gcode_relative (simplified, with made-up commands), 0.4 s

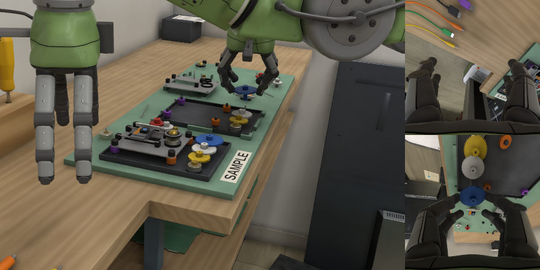R 378 -108 84, 9 -34 -94, 97 26 0, 41, tips 18 -28 147, 18 30 147, -18 26 146, -18 -26 146. L 434 404 143, 0 0 -100, 51 -86 0, 126, tips 18 74 147, 18 -74 147, -18 -74 147, -18 74 147. Base. Camera 120 814 374, 32 -86 -40, -92 -38 6

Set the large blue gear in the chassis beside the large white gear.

T1 G91 G1 X-2.5 Y3.7 Z-2.7 A0.0 B0.0 C0.0 S25.4
T1 M100 (thumb) 0.0 2.7 -0.6
T1 M100 (index) 0.0 -3.2 -1.4
T1 M100 (middle) 0.0 -2.5 -1.2
T1 M100 (ring) 0.0 3.1 -1.0
